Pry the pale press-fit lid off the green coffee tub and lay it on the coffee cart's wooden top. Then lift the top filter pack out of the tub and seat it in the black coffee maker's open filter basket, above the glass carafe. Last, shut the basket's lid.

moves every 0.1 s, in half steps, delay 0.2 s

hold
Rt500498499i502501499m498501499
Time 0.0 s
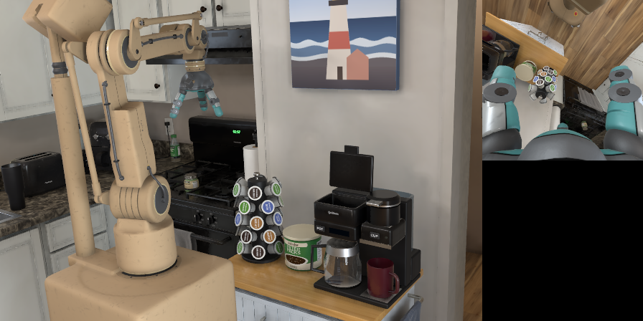C514 R463563672500600500421500561133t500420620i570540620m430540620e427512569

Rt500491495i507504495m493504495
Rt500483489i514508489m486508489
Rt500480484i518510484m482510484
Rt500484486i515509485m485509485
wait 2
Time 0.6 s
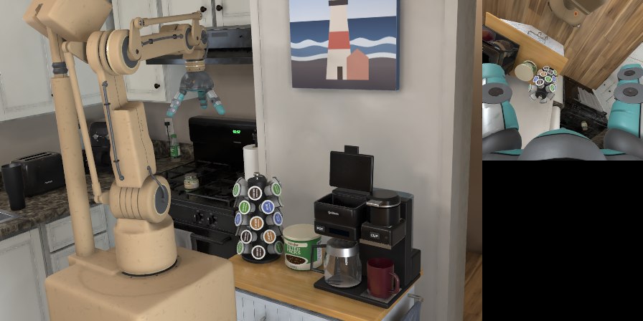C514 R463563672500600500421500561133t500403608i583548610m417548610e427512569

hold
R503500501i502501497m498501497
R521504508506504499500t500503504i499500501m501500501
R545508518514508496500t500507507i496498504m504498504
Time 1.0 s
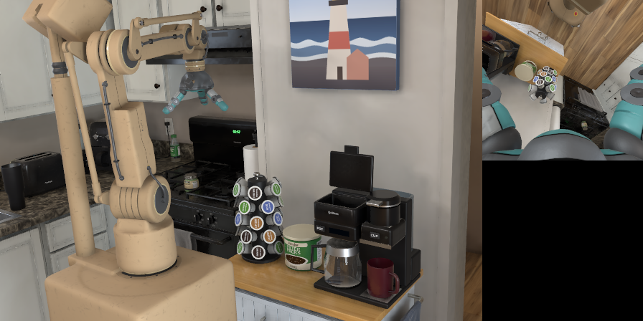C514 R463563672500600500421500561133t500397602i587550604m413550604e427512569

R569514527522510494500t500510509i494496506m506496506
R585518531527514491500t500509508i493496506m507496506
R594518530529516490500t500509507i493496506m507496506
R600518527529514490500t500509507i492495507m508495507
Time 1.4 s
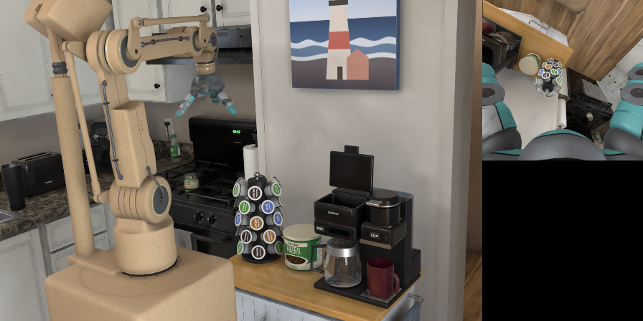C514 R476566677504599514426493566133t500405610i582547610m418547610e427512571

R603518521529514490500t500505503i496498504m504498504
R605520517529516490500t500505503i496498503m504498503
R604518511529516490500t500504502i499499501m501499501
R604516506529514490500i496498502m504498502
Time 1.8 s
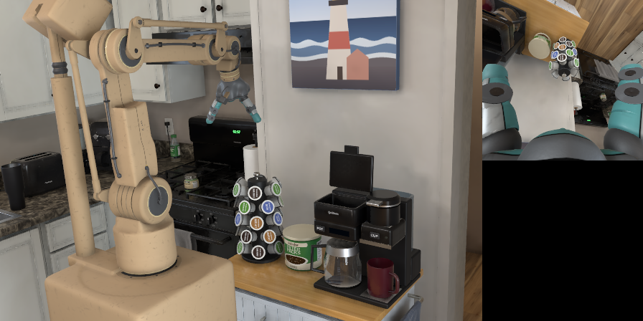C514 R498570682512594533432484572133t500413616i577544615m423544615e428512576

R596516502524514490500t500501501
R586514500521512492500
R564512499517510493500
R543508498513506495500
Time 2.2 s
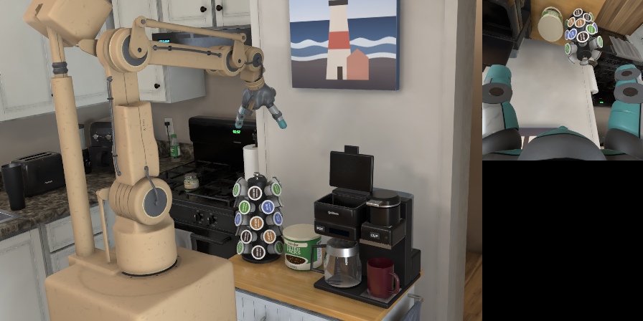C514 R518574683521585548438474574133t500415617i573542617m427542617e432512580

R520502498
R508500498502502499500
hold
hold
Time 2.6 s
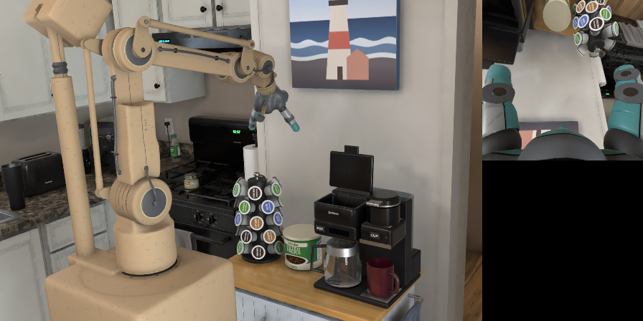C514 R524575683524582552439471574133t500415617i573542617m427542617e433512581

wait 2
R500504500
R500512500e500514500
R500522500e499526498
R500530500e499534498
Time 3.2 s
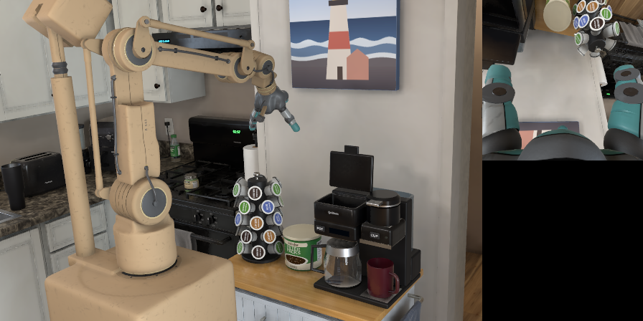C514 R524575683525582552440471574133t500415617i573542617m427542617e433513581

R499536498e499538498
R499544498e500542500
R500550500e501544502
R500552500e501544502
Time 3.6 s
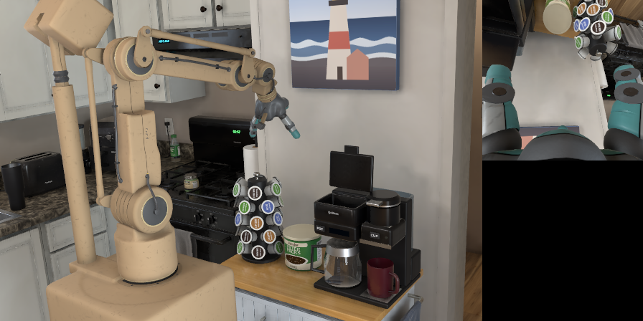C514 R524583683525582552440471574133t500415617i573542617m427542617e433521581

R500548500e501544502
R500542500e500544500
R500540500e500544500
R500542500e500544500
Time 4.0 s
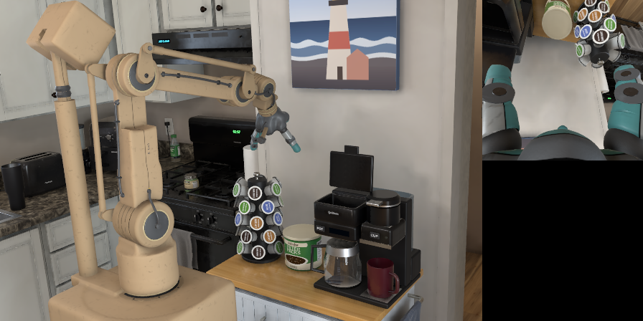C514 R524592683525582552440471574133t500415617i573542617m427542617e433528582

R500544500e500544500
R499544498e500544500
R499542498e499544498
R500542500e500544500
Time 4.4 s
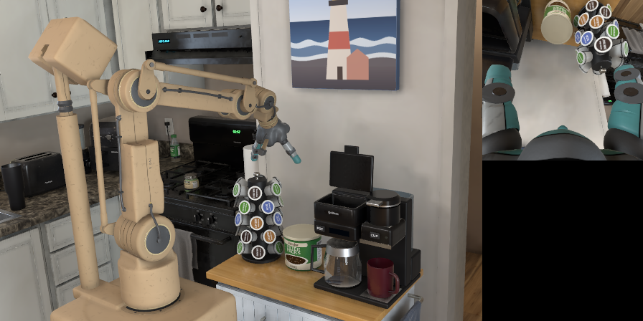C514 R524603683525582552440471574133t500415617i573542617m427542617e433539582

R500540500e500544500
R500542500e500544500
R500546500e500544500
R500544500e500542500
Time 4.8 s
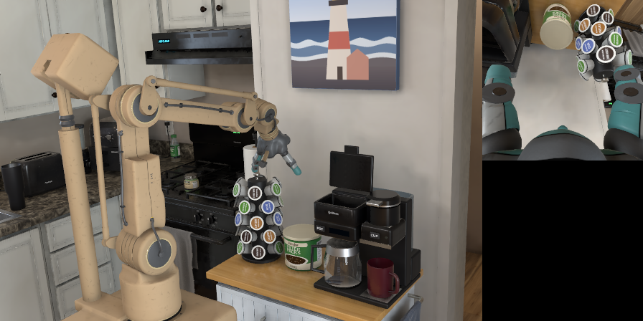C514 R524612683525582552440471574133t500415617i573542617m427542617e433549581

R500540500e499542498
R499540498e499542498
R499542498e500542500
R500540500e500542500
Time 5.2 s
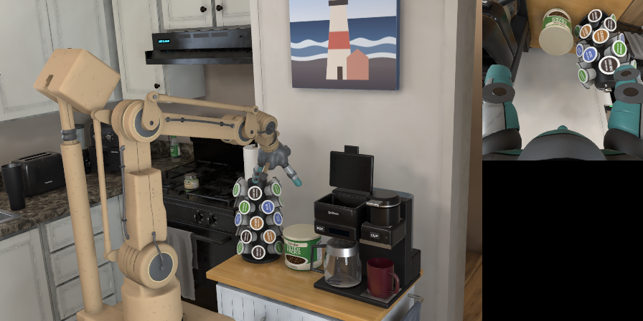C514 R524621683525582552440471574133t500415617i573542617m427542617e433558582

R500540500e500542500
R500540500e500542500
R500542500e500542500
R500542500e500542500
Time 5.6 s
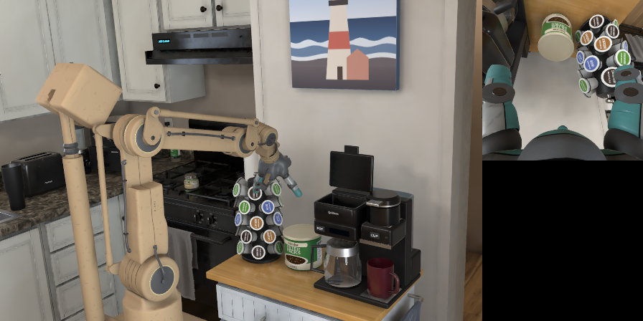C514 R524630683525582552440471574133t500415617i573542617m427542617e433567582

R500542500e500542500
R499542498e500542500
R500540500e499542498
R500538500e500542500
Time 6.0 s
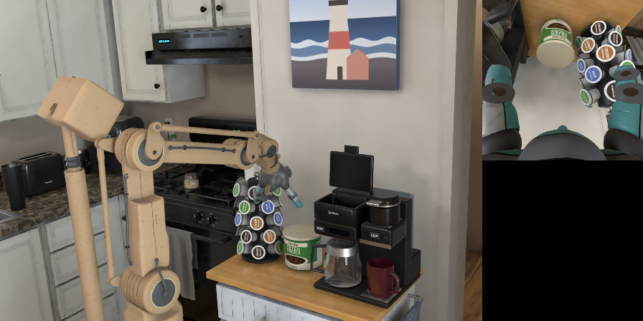C514 R524639683525582552440471574133t500415617i573542617m427542617e433576582

R500536500e499542498
R499530498e498542497
R499520498e499532498
R500512500e500516500
